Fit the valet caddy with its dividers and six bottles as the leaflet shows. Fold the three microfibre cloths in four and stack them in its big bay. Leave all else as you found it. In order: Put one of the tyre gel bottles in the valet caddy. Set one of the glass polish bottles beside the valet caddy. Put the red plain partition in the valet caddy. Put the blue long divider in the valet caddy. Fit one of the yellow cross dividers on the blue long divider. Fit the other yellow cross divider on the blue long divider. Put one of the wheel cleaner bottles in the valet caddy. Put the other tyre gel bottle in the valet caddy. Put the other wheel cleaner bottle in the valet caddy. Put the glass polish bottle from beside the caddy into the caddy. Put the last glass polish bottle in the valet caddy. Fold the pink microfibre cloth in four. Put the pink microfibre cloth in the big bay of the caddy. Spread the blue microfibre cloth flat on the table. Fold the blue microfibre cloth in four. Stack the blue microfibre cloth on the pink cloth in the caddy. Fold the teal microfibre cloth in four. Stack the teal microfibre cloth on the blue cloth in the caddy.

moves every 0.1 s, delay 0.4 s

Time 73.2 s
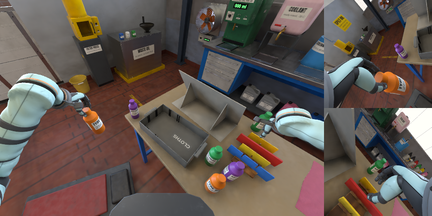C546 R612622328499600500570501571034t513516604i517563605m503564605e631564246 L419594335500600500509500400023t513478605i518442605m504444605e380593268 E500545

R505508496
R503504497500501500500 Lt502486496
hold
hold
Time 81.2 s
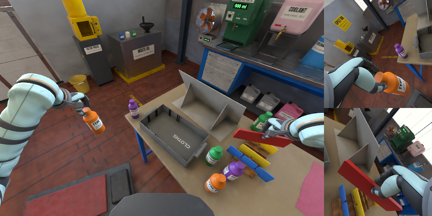C546 R597609318501600501530499595002t512530604i518543606m506545605e631540237 L419594335500600500509500400023t512478605i517442605m503444605e380593268 E500545

R463498505499491500500
R463498506500492501500
R462498507500492501500m503486492
R463498507500492500500
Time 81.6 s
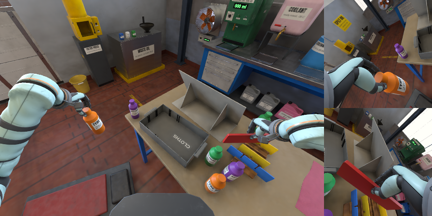C546 R580608317501600501508499600002t511530604i518543606m502546605e632549243 L419594335500600500509500400023t512478605i517442605m503444605e381593268 E500545

R463498508500491500500
R464499509500490501500
R465500512500489501500
R466501514501488500500 Lt502485496m500504498
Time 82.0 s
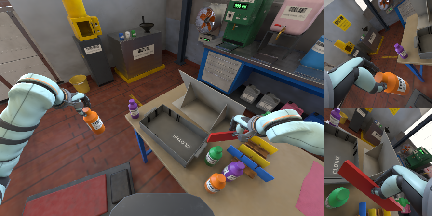C546 R564608321501600500495500600002t511530604i518543606m502546605e628566257 L419594335500600500509500400023t512478605i517442605m503444605e380593268 E500545

R468502516501487500500
R469502517500486501500
R469502518500485501500
R468502518501485500500e475515523 Lt502483496i500512497m501504499
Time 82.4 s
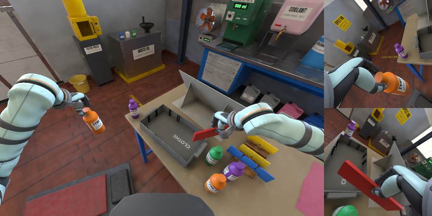C546 R548609326501600500478500598002t511530604i518543606m502546605e620576272 L419594335500600500509500400023t512478605i517442605m503444605e380593268 E500545

R469503518501486500500t509536479 Lt502483495
R470504519500487501500
R471505520500488501500 Lt502485496
R472506521501489501500
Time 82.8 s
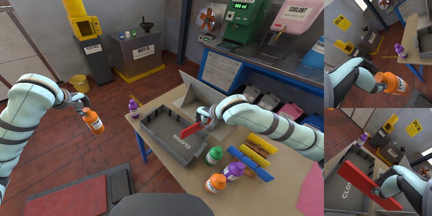C546 R535610334501600500459500591002t511530604i518543606m502546605e612580280 L419594335500600500509500400023t512478605i517442605m503444605e380593268 E500545

R473508521501490501500 Lt502487496i499511497
R473509521501491501500
R474509522501491500500 Lt502488497m500504499
R476510521501492500500 Lt501486496
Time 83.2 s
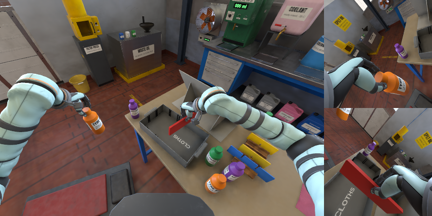C546 R521613343501600500442501581002t513530604i518544606m502545605e601585290 L419594335500600500509500400022t513478605i518442605m504443605e381593268 E500545

R483516514500495501500 Lt501484496i499512497
R492521508500497501500
R499519503 Lm500504498
R502514499 Lt501486496i500511497
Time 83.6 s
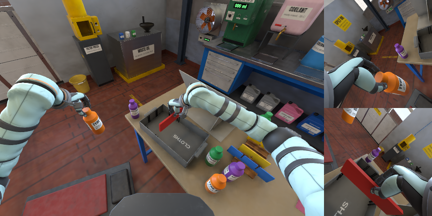C546 R507618354501600500429501571002t513530604i518544606m502545605e585587299 L419594335500600500509500400023t513478605i518442605m504444605e381593267 E500545

R502507499
Lt501487497i500510497m500503499
hold
hold
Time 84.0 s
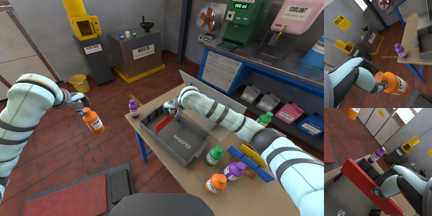C546 R505626356500600500427501569002t513530604i518544606m502545605e582590298 L419594335500600500509500400023t513478605i517442606m504444605e381593267 E500545

Lt501485496
hold
hold
hold
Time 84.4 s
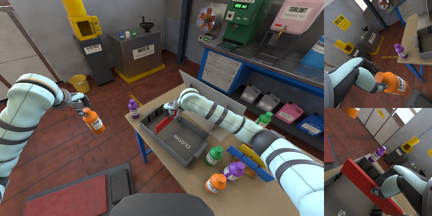C546 R505628356500600500427500569002t513530604i518544606m502545605e581591298 L419594335500600500509500400023t513479605i518442605m504444605e381593267 E500545

hold
R502498499 Lt502485496i499511497m500504499
hold
hold
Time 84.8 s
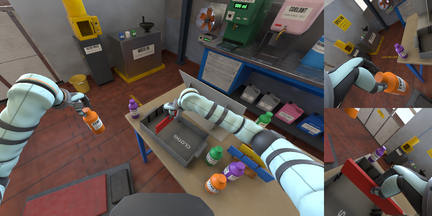C546 R505628356500600500427500569002t513530604i518544606m502545605e581591298 L419594335500600500509500400023t513478605i518442605m503444605e381593267 E500545

Lt502486496
hold
Rt506537478i497472483
R501500499
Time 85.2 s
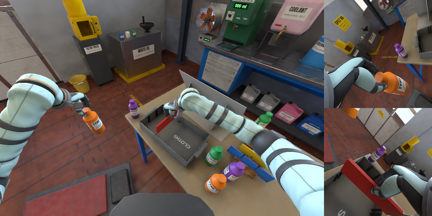C546 R505628356500600500427500569002t513530604i518544606m502545605e582591298 L419594335500600500509500400023t513478605i517442605m503444605e381593267 E500545

R501502499
R500503499501500501500
R500504499
R500505499
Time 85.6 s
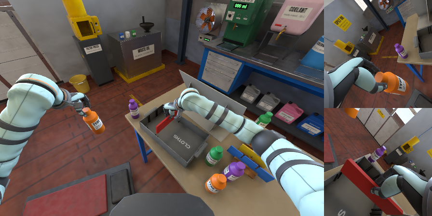C546 R505628356500600500428500569002t513530604i518544606m502545605e582591298 L419594335500600500509500400023t513478605i517442605m503444605e381593267 E500545

R501505499500500501500 Lt500485496
R501503500
R501502499
hold
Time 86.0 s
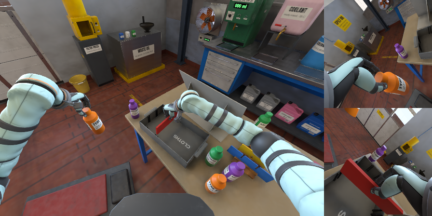C546 R505631357499600501427499569002t512530604i518544606m502545605e581593297 L419594335500600500509500400023t513478605i517442605m503444605e381593267 E500545

hold
Lt501486497i500510498
hold
hold
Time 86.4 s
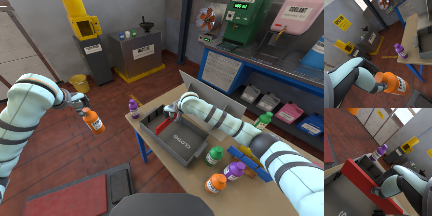C546 R505632357499600501427499569002t512530604i518544606m502545605e581594296 L419594335500600500509500400023t512478605i517442605m503444605e381593267 E500545

Lt501488497i500509498m501503499
R500499500 Lt501490497i500508498m501502499
R500499500500501500500 Lt501493498i500506498m500501499
R500500499 Lt501494498
R500501499500501500500 Lt501491498
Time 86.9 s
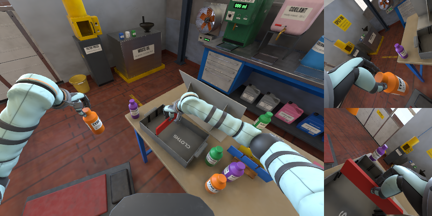C546 R505632357499600501427499569002t512530604i518544606m502545605e581594296 L419594335500600500509500400023t512478605i517442606m503444605e381593267 E500545

R501502499 Lt502485496i499509498m500503499
R501502499 Lt502478493i499514496m500506498
R501502499 Lt503476492i499516495m501507498
R501503499
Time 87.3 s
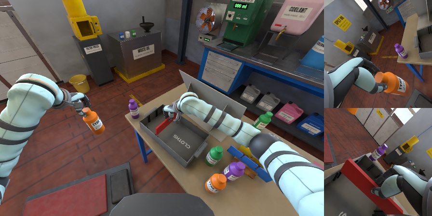C546 R504633357499600500428499569002t512530604i518544606m502545605e580594296 L419594335500600500509500400024t512479605i518442605m503444605e381593267 E500545

R501503499 Lt502478493
R501502499 Lt502480494i500515496m500506498
R501502499 Lt502482494i500514496m500505498
R501503499 Lt502483495i500513496
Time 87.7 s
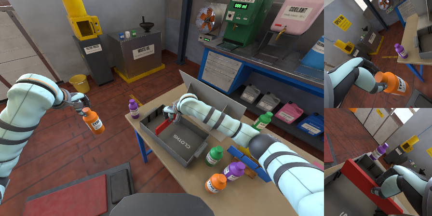C546 R504635357499600500429499570002t512530604i518544606m502545605e580595296 L419594335500600500509500400022t513478604i517442605m503444605e381593267 E500545

R501503499 Lt502485496i499512497m500504499
R501503499 Lt502486496i499511497
R501503499
R501502499 Lt501487497
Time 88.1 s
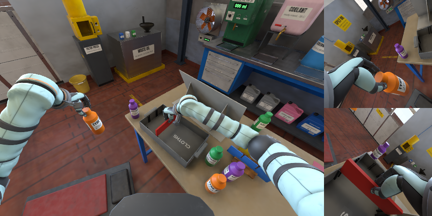C546 R504637357499600500429499570002t512530604i518544606m502545605e580596295 L419594335500600500509500400022t513478604i518442605m504444605e381593268 E500545

R501502499 Li499510498m500503499
R501503499 Lt501488497
R501503499 Li499509498
R501503499 Lt501489497
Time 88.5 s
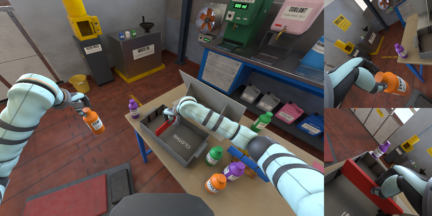C546 R504639357499600500428499570002t512530604i518544606m502545605e579596295 L419594335500600500509500400022t513478605i518442606m504444605e381593268 E500545

R501503499 Lt501490498i500508498m500502499
R501503499 Lt501491498
R501503499 Li500507498
R501502499
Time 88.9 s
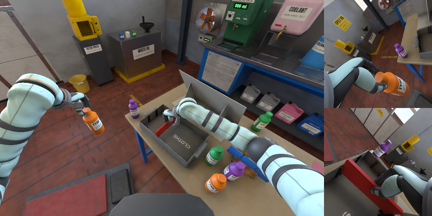C546 R504641357499600500429499570002t512530604i518544606m502545605e579597295 L419594335500600500509500400023t513478605i517442606m503444605e381593268 E500545

R501502499 Lt501489497i499508498
R500503499 Lt501488497
R500503499 Lt501487496i499509497m501503499
R501503499 Lt502486496i500511497
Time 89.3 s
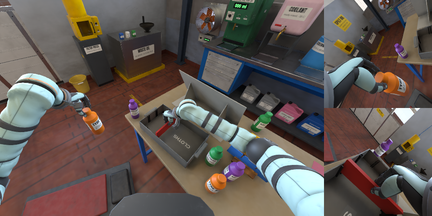C546 R504643357499600500428499570002t512530604i518544606m502545605e578598294 L419594335500600500509500400023t513479605i518442606m503444605e381593268 E500545

R501503499 Lt502485496
R500503499 Lt502482495i500513497m500505499
R500503499 Lt502481494i499514496m500505498
R501503499
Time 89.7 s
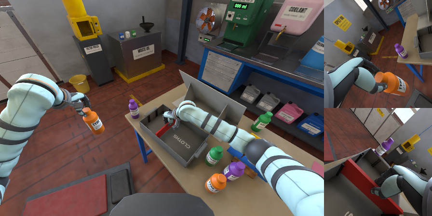C546 R504644357499600500429499570002t512530604i518544606m502545605e578599294 L419594335500600500509500400023t513478605i517442606m503444605e381593268 E500545

R501503499 Lt501484495i499513496
R500502499
R500502499
R501502499
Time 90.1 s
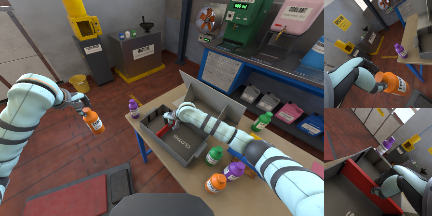C546 R504647357499600500428499570002t512530604i518544606m502544605e578599293 L419594335500600500509500400022t513478604i518442606m504444605e381593268 E500545

R501502500 Lt502482495m500504499
R500501500
R500500499
hold
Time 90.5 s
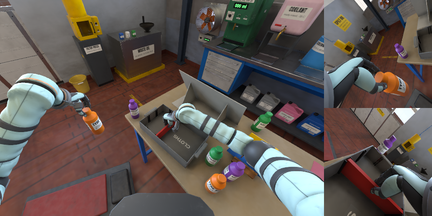C546 R504649357499600500429499570002t512530604i518544606m502545605e577600293 L419594335500600500509500400022t513478604i517442605m504444605e381593268 E500545

Lt502484496i500512497
hold
Lt501485496i499511497
Lt501486496i499511497m500503499
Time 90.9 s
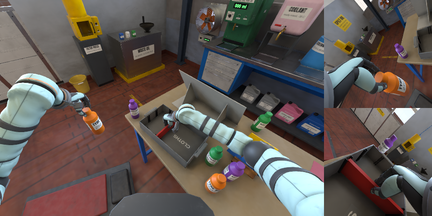C546 R504650357499600500429499570002t512530604i518543606m502544605e577600293 L419593335500600500509500400022t513478604i517442605m504444605e381593268 E500545

Lt501488497i499510498
R500501499
Li500509497
Lt501489497i500509497m500502499
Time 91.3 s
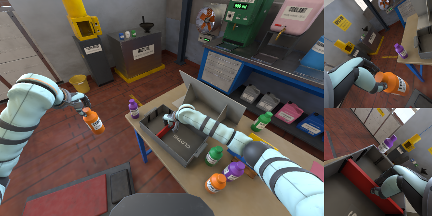C546 R504650357499600500429499570002t512530604i518543606m502544605e577600293 L419594335500600500509500400022t513478605i518442606m504444605e381593268 E500545

R501502499 Lt501490498i500508498
Lt501488497i499509498
R500503499 Lt501485496i499511497m500504499
hold
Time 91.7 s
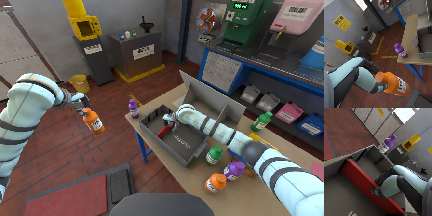C546 R504650357499600501429499570002t512530604i518543606m502544605e576600293 L419593335500600500509500400023t513478605i518442606m503444605e381593268 E500545

hold
R501504500
hold
R500498499 Lt502487497m501503499
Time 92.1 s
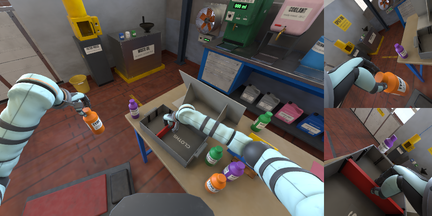C546 R504650358499600501428499570002t512530604i518543606m502544605e576601293 L419593335500600500509500400023t513478605i517442605m503444605e381593268 E500545

hold
R501499500
hold
hold
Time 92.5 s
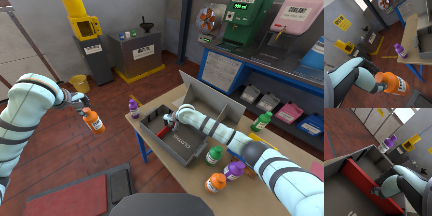C546 R504650358499600501428499570002t512530604i518543606m502544605e577600293 L419593335500600500509500400023t513478605i517442605m503444605e381593269 E500545

hold
Rt504526488i498481491m502491495
Rt501507498i499495498m501498499
Rt500499500i500501500m500501500 Lt501486496i500510498
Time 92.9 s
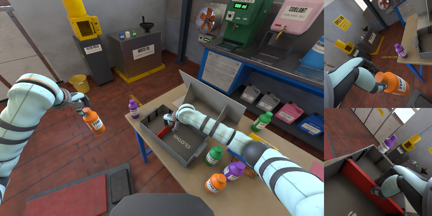C546 R504650357499600500428499570002t512530604i518543606m502544605e577600293 L419593335500600500509500400023t513479605i517442605m504444605e381593268 E500545

Rt500499500i500501500m499501500
R501500499t500499500i500502500m499502500
Rt500499500i500502500m499503500 Lt500488497
Rt500495499i500510499m500507500 Lt500489497i499509497m500503499
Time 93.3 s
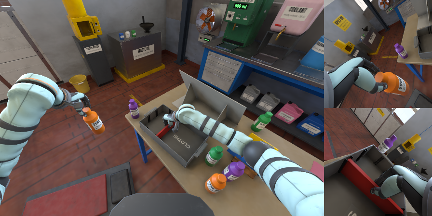C546 R504650357499600500428499570003t513529605i518544606m503545605e577600293 L419594335500600500509500400023t513479605i517442605m504444605e381593268 E500545

Rt500490499i500513499m500511500
Rt500493499i500510499m501509500 Lt501490498m500502499
Rt500498500i500505500 Lt502487497i500509498m500503499
Rm501502500 Lt502483495i500511497m500504498
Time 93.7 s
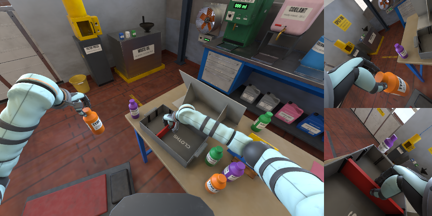C546 R504650357499600500429499570009t512526605i518547606m502548605e577601292 L419594335500600500509500400023t513478605i518442606m504444605e381593268 E500545

Lt502482495i500512497
hold
Lm500504499
Lt502484495
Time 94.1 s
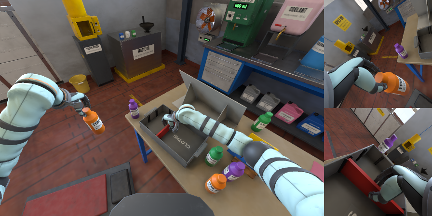C546 R504650357499600500429499570026t512519604i518557605m503557605e577601292 L419594335500600500509500400023t513479605i517442605m504444605e381593268 E500545

hold
hold
R501488499 Lt501486496i499512497
R501477499t500499500i500501500m500501500
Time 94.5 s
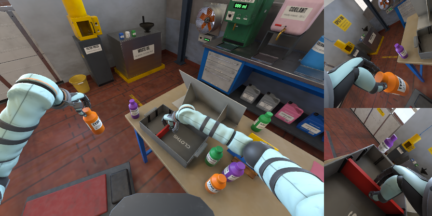C546 R504650357499600500429499570025t512521604i518558605m503558605e577601292 L419594335500600500509500400022t513478605i518442606m504444605e381593268 E500545

R502468498
R503463496500501500500i500502500m500502500 Li499511497
R510462491500504500500t500499500
R517464485500506500500
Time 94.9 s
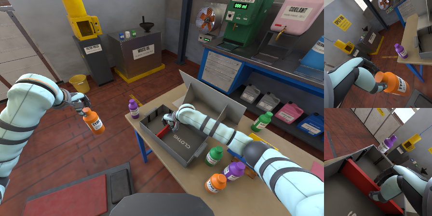C546 R504648357499600500429499570025t512521604i518558605m503558605e577600293 L419594335500600500509500400022t513478604i518442606m504444605e381593268 E500545

R523469480500508499500
R527473477499509500500
R528475476499510500500
R529476476499511499500
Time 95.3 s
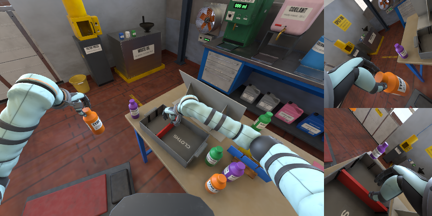C546 R507631355499600501432499573028t512520604i518560605m503560605e585594294 L419594335500600500509500400022t513478604i518442606m504444605e381593267 E500545

R531479476499511499500
R533482477499512500500
R535487478499514500500
R537492478499515500500
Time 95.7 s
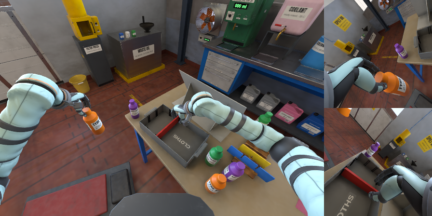C546 R519619345500600501443499582028t512519604i518560605m503560605e597589289 L419594335500600500509500400022t513478604i517442606m504444605e380593268 E500545

R538495479499515500500
R538496480500515500500
R538497480500515499500
R538498481499515499500e521487471
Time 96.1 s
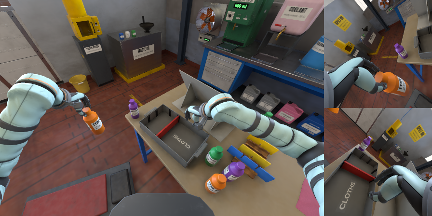C546 R531613337500600501457499590028t512519604i518560605m503560605e607585283 L419594335500600500509500400022t513478604i517442606m504444605e381593268 E500545

R537499484499516500500
R536500486500516500500
R535500487500515500500
R534501489499515499500
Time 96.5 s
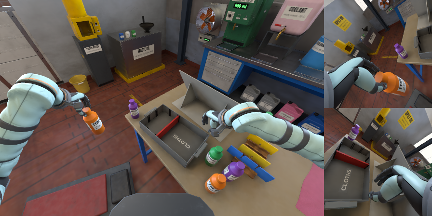C546 R548612328500600501479499598028t512519604i518560605m503560605e619579271 L419593335500600500509500400022t513478604i517442606m504444605e380593268 E500545

R534502490500515499500
R534502490500515500500
R533502490500515500500
R534502490500515499500
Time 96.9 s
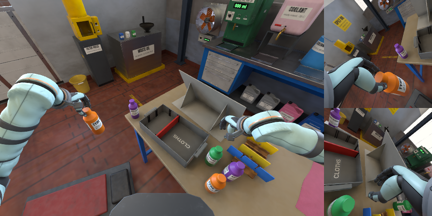C546 R566612322499600500506500600028t512519604i518560605m503560605e628570256 L419593335500600500509500400022t513478604i517442606m504444605e380593268 E500545

R533503490500515499500
R531503490500515500500
R527505490500515500500
R522508490500515499500 Lt502487497m500503499
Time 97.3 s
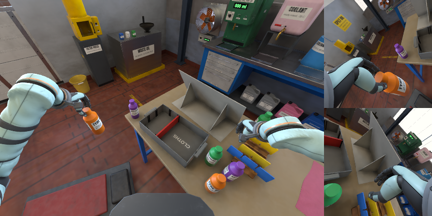C546 R581613318500600501529500596028t512519604i518560605m503560605e631559246 L419593335500600500509500400022t513478604i517442606m504444605e380593268 E500545

R516511490500515499500
R512514489500515500500
R509515489500515500500
R507517489500515499500 Lt501486496
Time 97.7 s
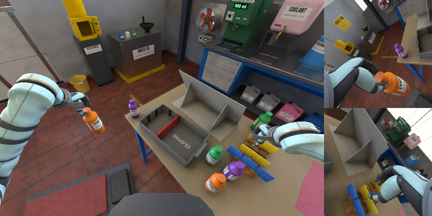C546 R592615314499600500548500588028t512519604i518560605m503560605e632552241 L419593335500600500509500400022t513478604i517442606m504444605e380593268 E500545

R506521491500512499500
R504525494500508500500 Li500510497
R502522496500504500500
R500516498
